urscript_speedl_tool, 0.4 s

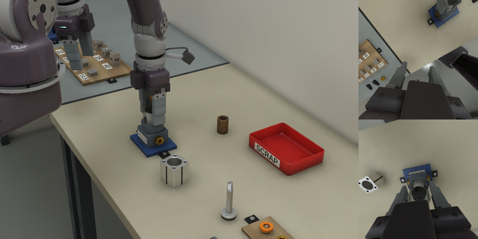R -65 650 1124, 0 100 0, -47 0 89, 58. L -237 555 1226, 11 99 8, -27 11 -96, 58. Base. Camera 1587, 0 51 86, 100 0 0

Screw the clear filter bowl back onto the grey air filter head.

speedl(in_tool([0.001, 0.001, 0.000, -0.02, 0.00, -0.02]), a=5) # right
rq_move(162) # right
speedl(in_tool([-0.001, -0.001, 0.000, 0.00, 0.00, 0.00]), a=5) # left
rq_move(97) # left
set_base([0.000, 0.000, 0.000])
